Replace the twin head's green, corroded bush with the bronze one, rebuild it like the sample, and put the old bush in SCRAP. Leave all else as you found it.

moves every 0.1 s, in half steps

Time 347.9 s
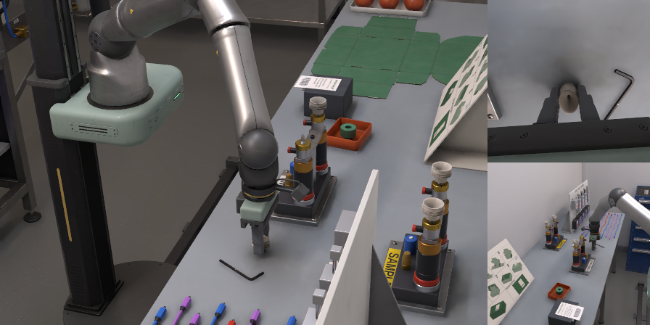C530 R502744587500600500470500405025e478627652

R501438504
R504416505
R509400511
R514396517
R519398528
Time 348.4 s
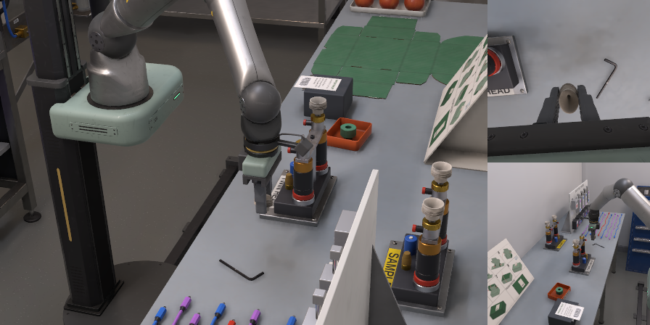C530 R504719591500600500470500405025e474614660

R524404534e491454550
R533410545
R541418555
R547430562
R552442569
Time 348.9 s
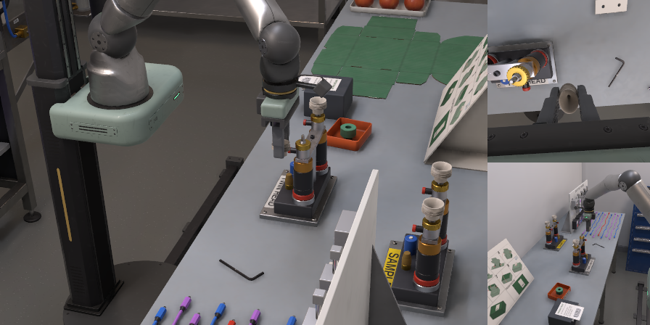C530 R515696605500600500470500405025e471602675

R555460573
R553476570
R538494551
R522508531
R510508513502500499504
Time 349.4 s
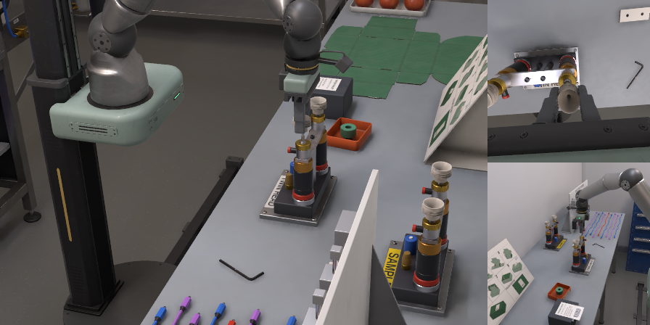C530 R525693619500600500470500405027e472599684

hold
R500500500500500500490
R500502500500500500490
hold
hold
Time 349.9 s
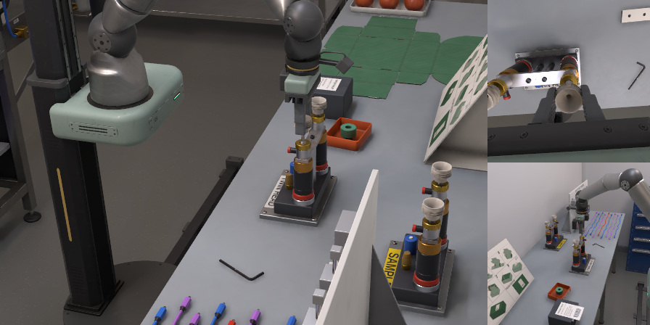C530 R525693619500600501469501405034e472599684

hold
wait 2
R502506499
R502514499
R500520500
R500522500
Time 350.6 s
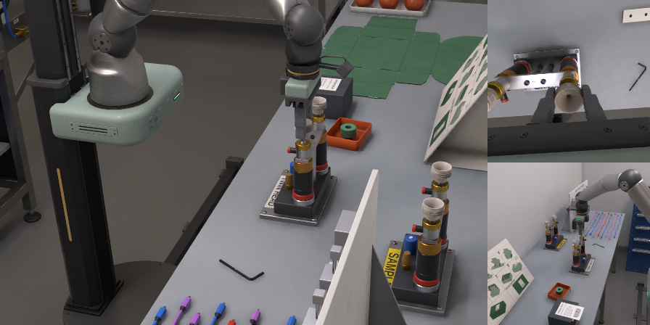C530 R525696619500600501469501405036e473600683

R500522500
R500520500
R500522500
R502528499
R502534499
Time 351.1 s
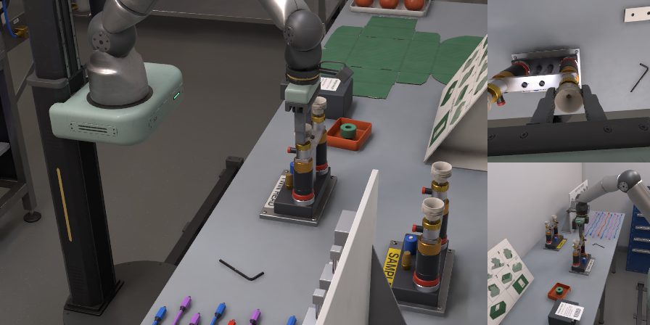C530 R525698619500600500470500405036e474601683

R502540499
R502542499500500500500e514512502
R500540500
R500532500
R500524500
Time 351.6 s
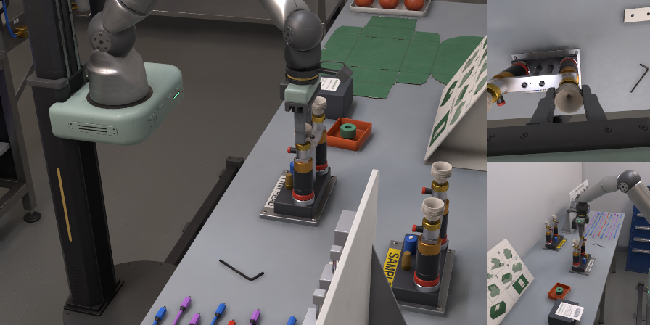C530 R525698619500600500470500405036e475601683

R500516500
R500508500
R500500500
R500496500
R500494500
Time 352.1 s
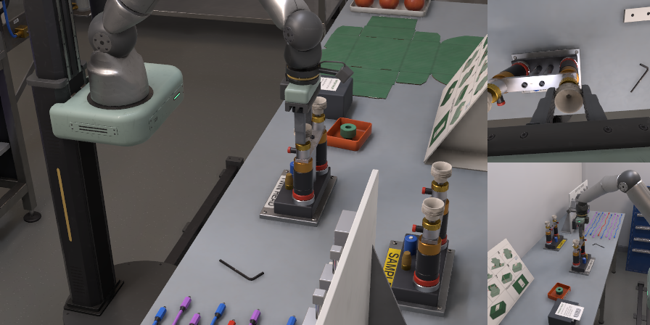C530 R525698619500600500470500405036e474601684

hold
hold
R500496500500500500518
R500498500
hold
hold
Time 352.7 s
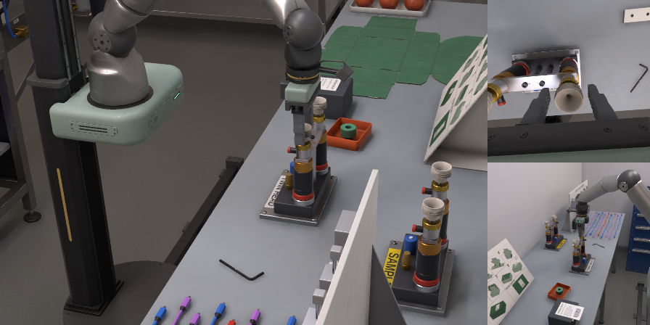C530 R525698619500600500470500405054e474601684

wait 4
R500502500
hold
hold
hold
R500486500
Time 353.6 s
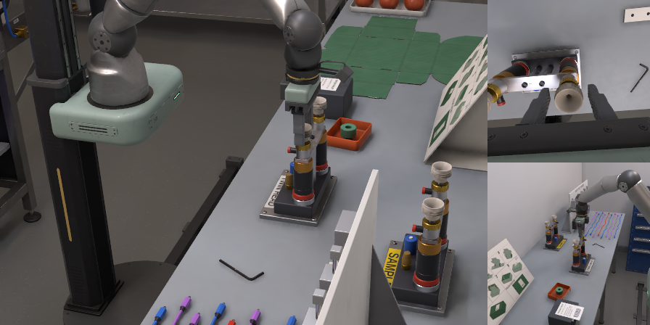C530 R525698619500600500470500405054e474601684

R500472500
R500460500
R495452504500500500510
R478448515
R458448528500500500514
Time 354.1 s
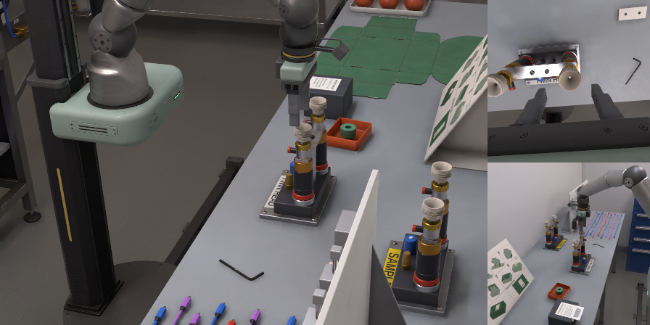C530 R522685621500600500469500405077e469596686

R443448540
R430448547
R429452549
R435460546
R450476534
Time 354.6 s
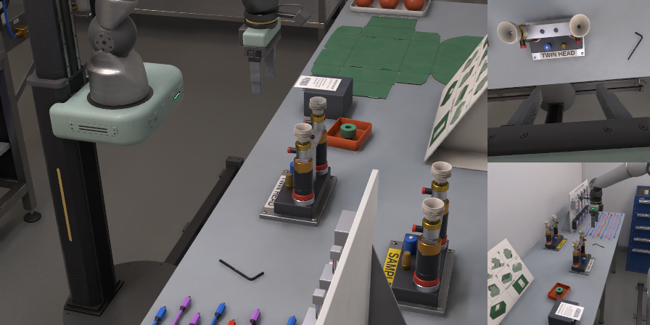C530 R504673634501600500470500405078e449583696

R468488520
R487496510
R495500504
hold
hold
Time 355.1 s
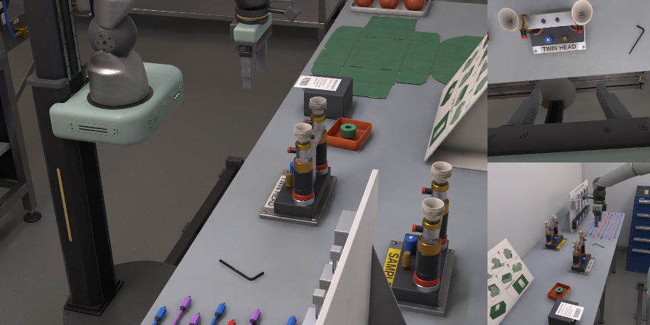C530 R501672636500600500469500405078e444581698

hold
hold
hold
hold
hold
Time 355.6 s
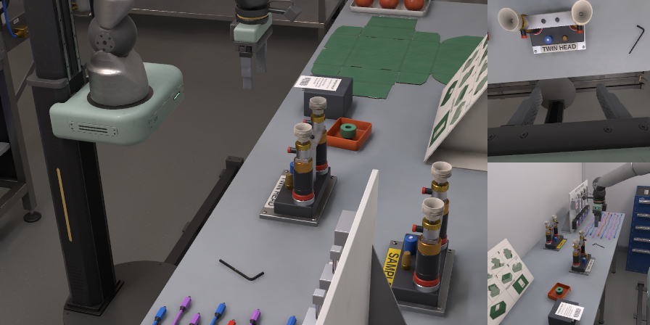C530 R501672636500600500469500405078e444581698

done
